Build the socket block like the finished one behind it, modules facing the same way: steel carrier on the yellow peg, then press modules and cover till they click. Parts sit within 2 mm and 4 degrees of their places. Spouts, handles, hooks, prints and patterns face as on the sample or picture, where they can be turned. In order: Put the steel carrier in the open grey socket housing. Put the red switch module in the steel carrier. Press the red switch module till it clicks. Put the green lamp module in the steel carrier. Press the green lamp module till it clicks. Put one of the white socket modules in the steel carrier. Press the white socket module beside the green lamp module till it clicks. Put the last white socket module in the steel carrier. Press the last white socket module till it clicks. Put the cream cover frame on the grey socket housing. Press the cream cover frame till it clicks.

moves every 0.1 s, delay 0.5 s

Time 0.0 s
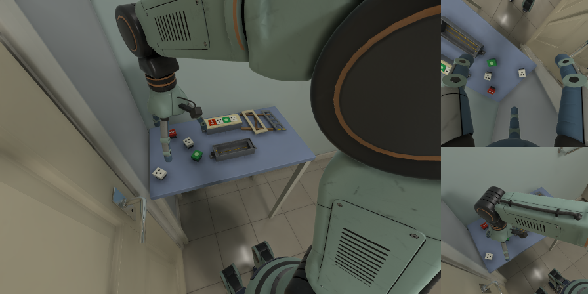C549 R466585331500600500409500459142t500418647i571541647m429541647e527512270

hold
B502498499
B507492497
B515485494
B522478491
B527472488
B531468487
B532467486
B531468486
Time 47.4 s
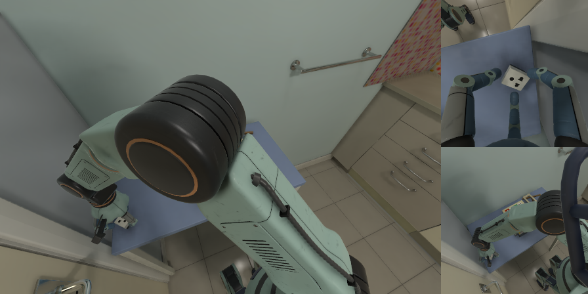C549 R415647293490599496409492540052t500466646i529517647m470517646e488532276

Rt500508500i493496500m507496500
Rt500503499i495497498m505497498
Rt500504497i491495495m508496496
Rt500506497i488494495m511494495
Ri489495496m510495496
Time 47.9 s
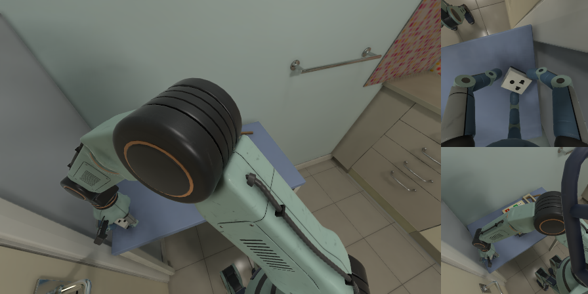C549 R415648293490599496409492540047t500469646i527516647m472516646e487533276

hold
hold
R501489500
R503478501
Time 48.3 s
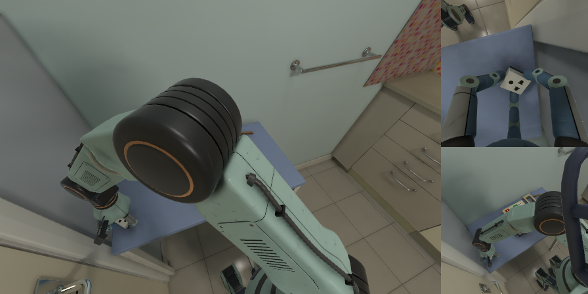C549 R415648293490599496409492540037t500474646i523512646m476513646e487533276

R512468506500502500500
R523464512500504499500
R537470519500509500500
R548482525500514500500
R554491527500516499500
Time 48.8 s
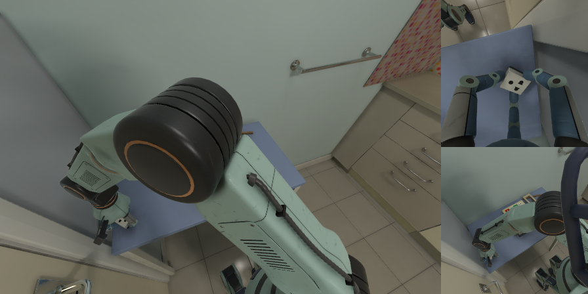C549 R416645294490599496409492540037t500474646i523512646m476513646e490531275

R553497527500516499500
R552500527500516499500
R554501528500517499500
R554500527500517500500i490496496m511497496
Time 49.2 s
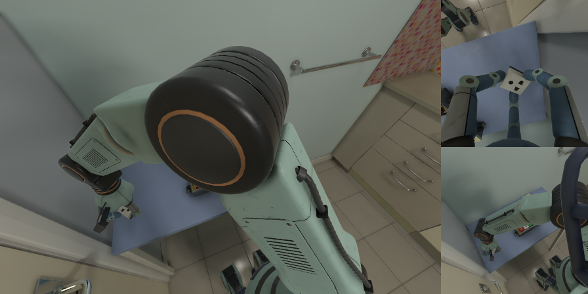C549 R428632300489599498413492549037t500474646i523512646m476513646e504522275

R555500528500516499500
R553500527501516499500
R553501527501516499500
R554500528500516499500
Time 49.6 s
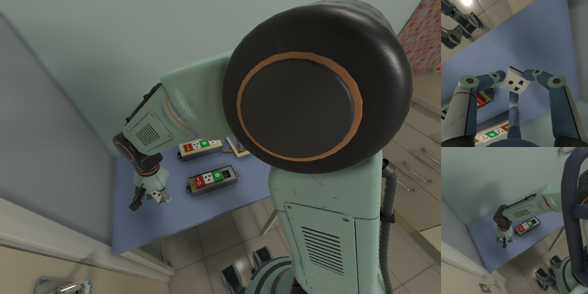C549 R451631311489599500427492568037t500474646i523512646m476513646e517516274

R552501527500516499500
R550503526500513499500
R542506522501507499500
R529509515501504499500
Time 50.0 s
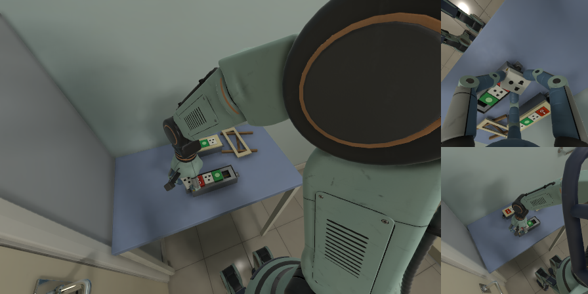C549 R472631321489599502444492582037t500474646i523512646m476513646e525513273

R516511508
R506508504
hold
hold
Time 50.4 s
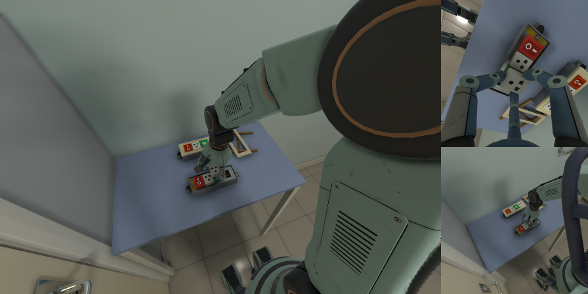C549 R494632333490599504463492593037t500474646i523512646m476513646e531512273

hold
hold
R500507499
R500514499500501499500
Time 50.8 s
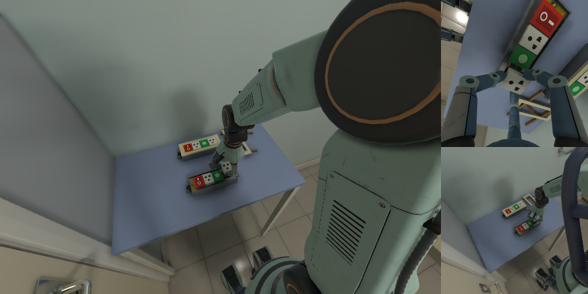C549 R503635337490599505466492594037t500474646i523512646m476513646e532513276

R499516499
R499514500t500504498i492498497m508497497
R500509500t500501499i497499499m503499499
Rt500499500i501500500m499500500
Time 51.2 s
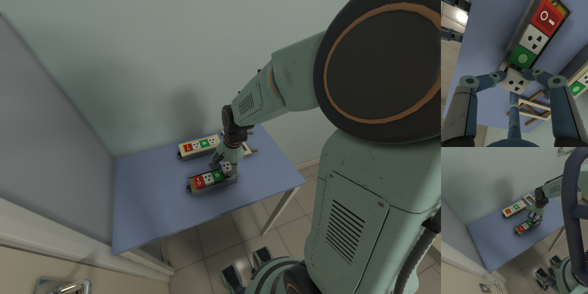C549 R503636337491599505466492594037t500474646i523512646m476513646e531513276

Rt500497500i503502500m497502500
Rt500496500i504502500m497502500
hold
Rm499501500
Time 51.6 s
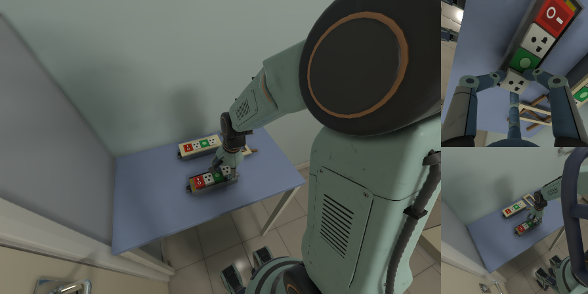C549 R503642337492600505467493594037t500474645i524513646m476513646e530515280

hold
R500499501
R499495504
R498492507499500498500t500499500i501501500
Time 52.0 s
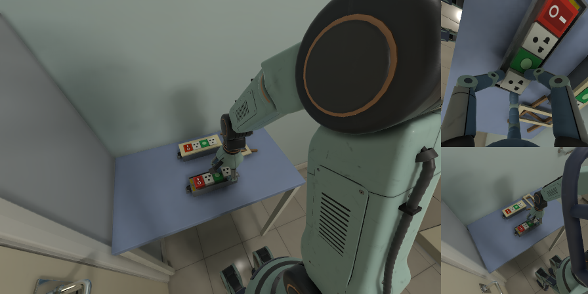C549 R503642337492600505467492594043t500471645i526514646m473515646e530515280

R495493513499500497500t500498501i501501501
R493498518499500497500m499501501
R494503517498500497500t500498501i501501501
R496506513498500497500i500501500
R498509507499500497500
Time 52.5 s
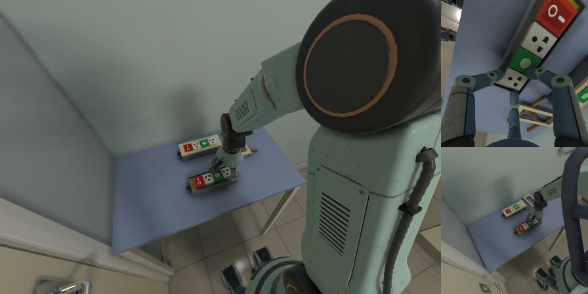C549 R503642338492600505467492594046t500470645i528515646m472515646e530515280

R499510502500500498500
R499512500500500499500
R500515500500500499500
R500515501
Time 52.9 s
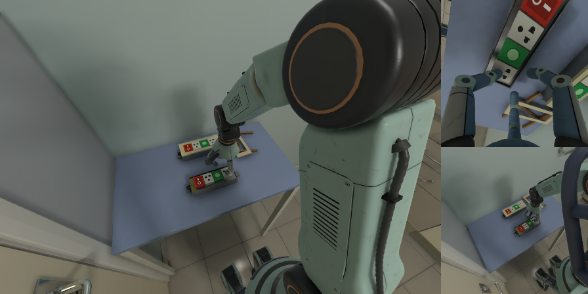C549 R501640344496600503467496594050t500467646i529516647m471516647e528518285

Rt500496504
hold
Rt500495505
R499512502t500487505i506504500m494504500
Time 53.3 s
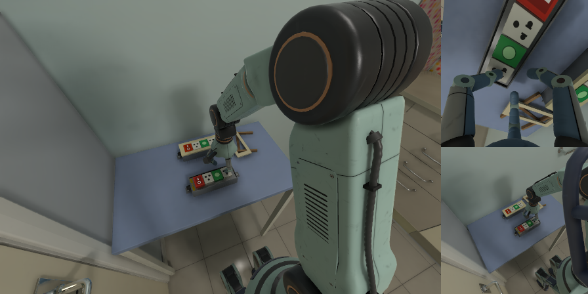C549 R500642346500600500467500594049t500469644i529517647m471516647e525520289

R500505502t500471503i517510500m484510499
R502497504t500462501i520511500m480512500
R508486510t500461499
R515477521503499501500t500482498
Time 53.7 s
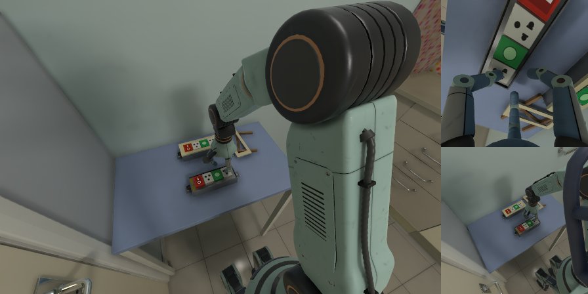C549 R500642346501600498467502594049t500470644i529517647m471516647e525520290

R523480533501498501500t500505500
R527490540500498500500t500513501i501501500
R529500544500498500500t500512500
R528507542501498500500
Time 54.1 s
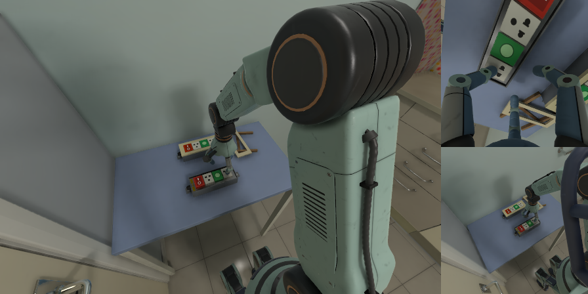C549 R501641347501600499467501594092t500440648i544526647m456526647e527519288

R524515535501498500500
R518522526
R510522514
R504517505
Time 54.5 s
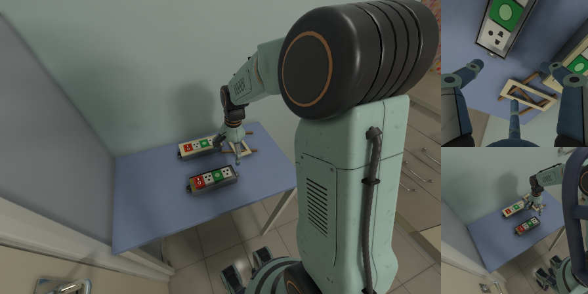C549 R510634359500600500465500594102t500437647i549528647m451529647e529521291

R500509501
hold
hold
R500500499500499500500
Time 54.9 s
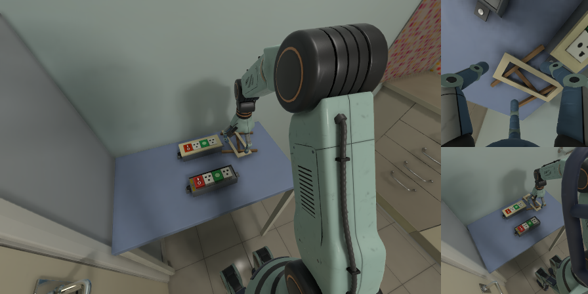C549 R520640374499600500462500593098t500443646i549528647m451529647e531529303

hold
R500500500
hold
hold
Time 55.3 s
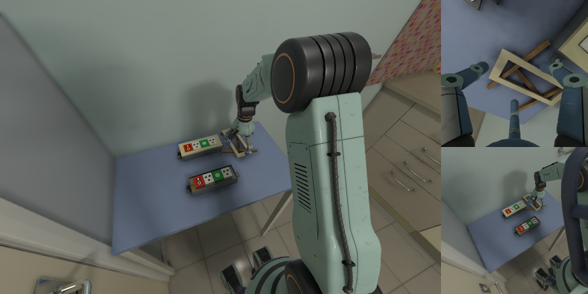C549 R521645376500600501462499593098t500443646i549528647m451529647e531531306

R501508500500501500500
R501515500500501499500
R500517500
R500515500t500503500i495497500m504497500
R501509500t500509500i490494500m509494500
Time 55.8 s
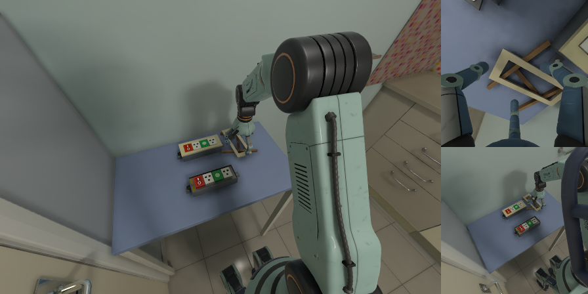C549 R521645375500600501462499592098t500443646i549528647m451529647e531531306

Rt500509500i490494500m510494500
R500500500t500508500i491495500m510494500
Rt500499500i499499499m501500499
Rt500503500i494497499m505498499
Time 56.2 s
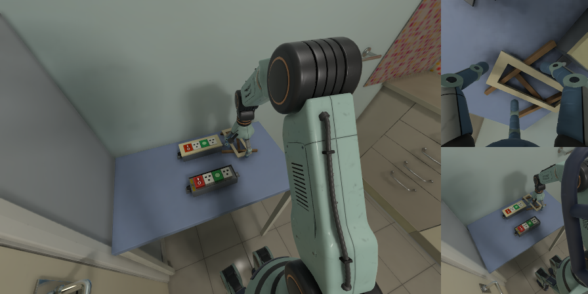C549 R521650375501600501462500593098t500443646i549528647m451529647e531533308

Rt500507499i490495498m510495498
Rt500510499i488494498m512494498
R500498500
R500489500i488494499
R499478498500499500500
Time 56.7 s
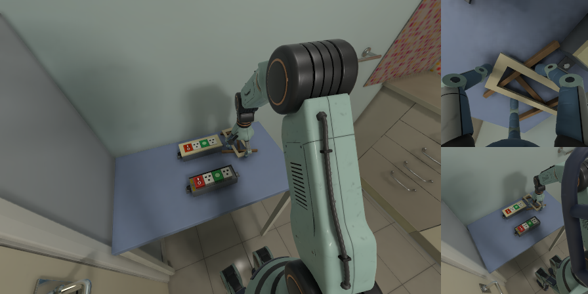C549 R521652376501600501462500593083t500449647i542524647m457524647e531534309

R495472490500491500500
R490472481500481500500
R488477476500472500500
R487486474500466500500
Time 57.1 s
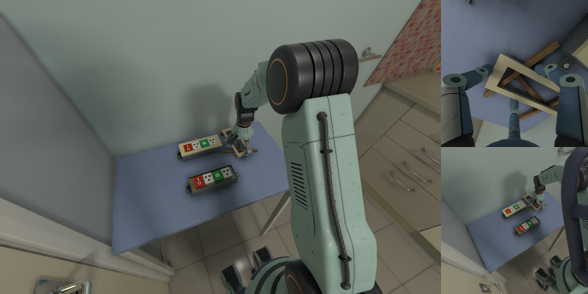C549 R521650375501600501462500593080t500452646i541523646m458524646e531533308

R486493473499464500500
R485496472499463500500
R486498472499463500500
R486499472500463500500
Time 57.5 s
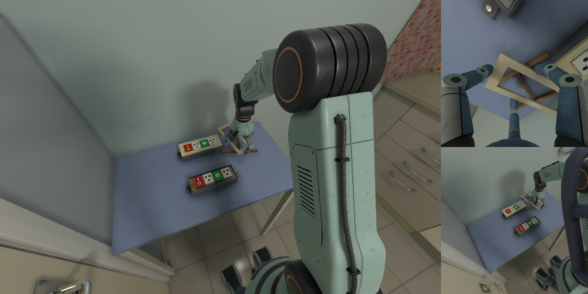C549 R518639369501600501440499580080t500452646i541523647m458524646e531525299

R486500472500463500500
R486501472499464500500
R485502470499465500500
R485504471499469501500
